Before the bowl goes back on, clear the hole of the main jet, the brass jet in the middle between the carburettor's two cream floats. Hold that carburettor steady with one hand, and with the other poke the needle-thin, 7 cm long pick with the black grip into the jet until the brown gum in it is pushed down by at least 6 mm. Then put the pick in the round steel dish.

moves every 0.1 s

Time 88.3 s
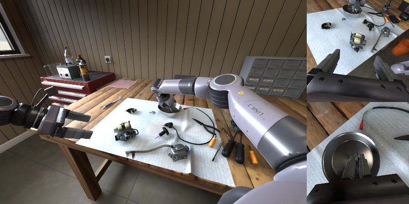C528 R528592399540584537568500427013e554532327 L441570332572557540549500413094e389523240

R495467495498501503540
R487462488496502507500
R478463480494503510540
R467470471491504514528
R458480463489504517531
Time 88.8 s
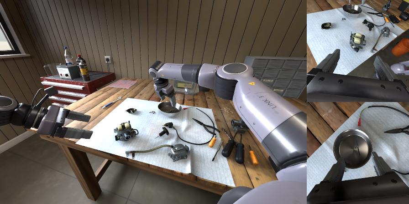C528 R522576393532590530565503424073e555524325 L441570332572557540549500413094e389523240

R452489457488505518500
R449495454487506518503
R447497453487506518500
R446498453486506518500
R447498453486506517500e492502500
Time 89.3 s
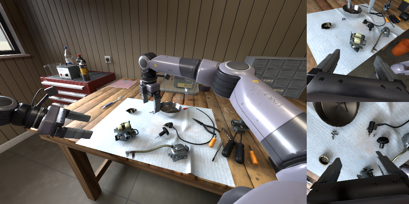C528 R494571368500600506556505417092e553523325 L441570332572557540549500413094e389523240

R449500455486505516500
R456505461488504514500
R464512469491504511500
R477515481494503507500
R486515490
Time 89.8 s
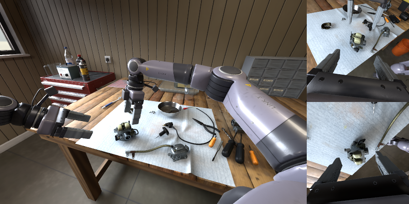C528 R473574350478597488549500413092e550526326 L441570332572557540549500413094e389523240

R495509497
R499504499
hold
hold
R498504500
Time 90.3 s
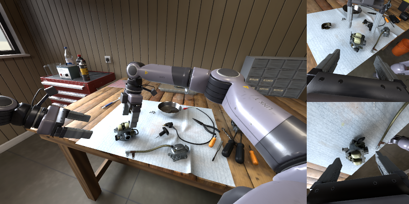C528 R472576349478597487549500413092e549528326 L441570332572557540549500413094e389523240

R495508500500499500500
R492515499
R491520498500499500500
R492524496
R493525496
